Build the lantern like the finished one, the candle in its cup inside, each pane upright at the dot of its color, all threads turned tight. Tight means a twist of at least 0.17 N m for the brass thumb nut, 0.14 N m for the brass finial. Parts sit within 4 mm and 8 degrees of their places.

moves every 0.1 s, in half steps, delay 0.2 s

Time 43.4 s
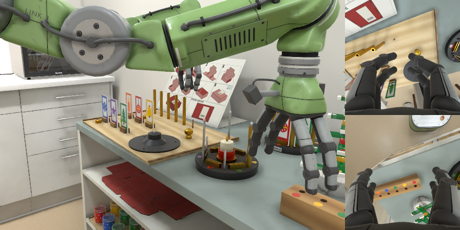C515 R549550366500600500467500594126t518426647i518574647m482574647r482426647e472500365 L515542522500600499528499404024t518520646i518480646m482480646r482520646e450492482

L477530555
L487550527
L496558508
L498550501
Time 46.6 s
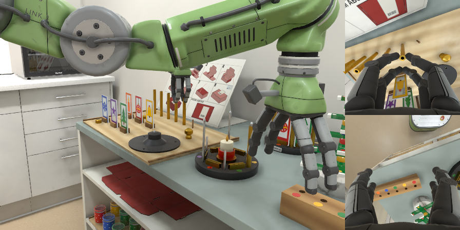C515 R549550366500600500467500594126t518426647i518574647m482574647r482426647e472500365 L509557540500600500528500404011t518513646i518486647m482494647r482507647e449497491

Lt500490496i500514494m500517492r500483492
Lt500484491i500524487m500526485r500475485
L497494499t500484492i500523488r500475486
L497474499t500484492i500523488r500475486
L497452499
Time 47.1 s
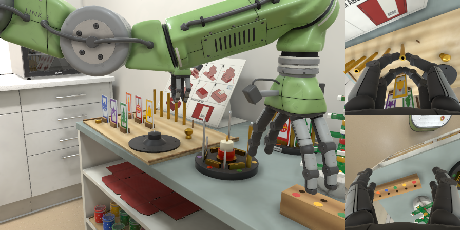C515 R549550366500600500467500594126t518426647i518574647m482574647r482426647e472500365 L508557540500600500528500404007t518511646i518488646m482496646r482506646e449497491

L499432498
L498422494
L503428476500502500500
L506444452
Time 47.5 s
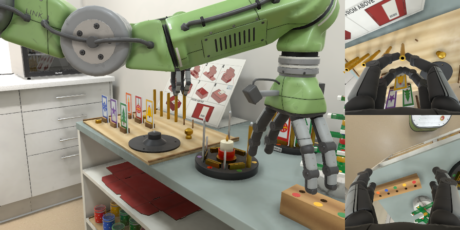C515 R549550366500600500467500594126t518426647i518574647m482574647r482426647e472500365 L508549540500600500529500404006t518511646i518489646m482496646r482506646e449493491

L512464425498504501500
L517480405498510501500
L519488394500514500500
L520490389500518500500
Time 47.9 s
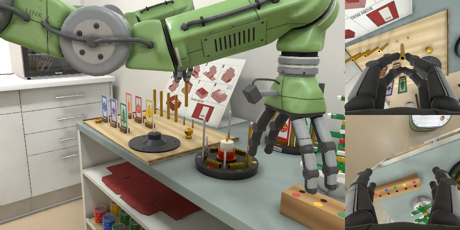C515 R549550366500600500467500594126t518426647i518574647m482574647r482426647e472500365 L510536530500600500527500404006t518511646i518489646m482496646r482506646e448488486

L518490390498520501500
L518490390498520501500
L518492390498520501500
L519492392498522501500
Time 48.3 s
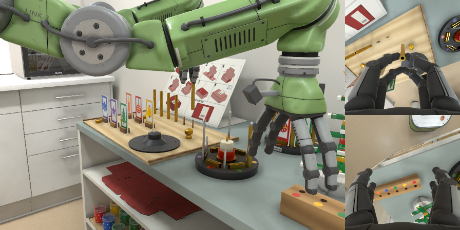C515 R549550366500600500467500594126t518426647i518574647m482574647r482426647e472500365 L515534507500600501514501401006t518511646i518489646m482496646r482506646e446487475

L519490392498522501500
L519490392498520501500
L519490392497520499500
L519490392497520499500
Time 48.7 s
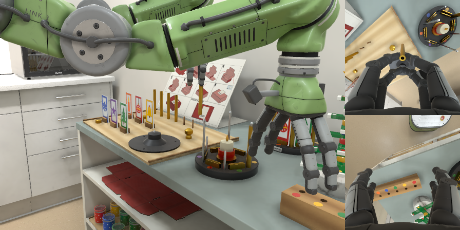C515 R549550366500600500467500594126t518426647i518574647m482574647r482426647e473500365 L519532483500600501498501400006t518511646i518489646m482496646r482506646e446485466

L519488392500520500500
L519488392500520500500
L519490394497518499500
L518492396497516499500
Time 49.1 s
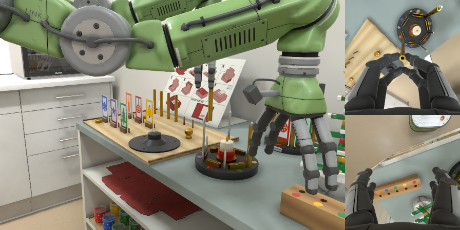C515 R549550366500600500467500594126t518426647i518574647m482574647r482426647e473500365 L524530459500600501483501401006t518511646i518489646m482496646r482506646e448483458

L515498405497510499500
L511510421497506499500
L506526452
L500540481
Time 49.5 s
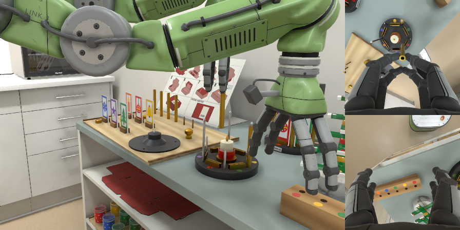C515 R549550366500600500467500594126t518426647i518574647m482574647r482426647e473500365 L529529436500600501472500404006t518511646i518489646m482496646r482506646e454480450

L497540499
L497532503
L497516503
hold
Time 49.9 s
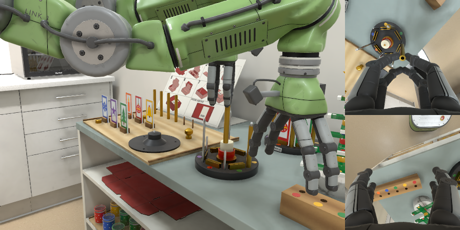C515 R549550366500600500467500594126t518426647i518574647m482574647r482426647e472500365 L530537430500600500471500404006t518511646i518489646m482496646r482506646e455483447

hold
hold
hold
hold
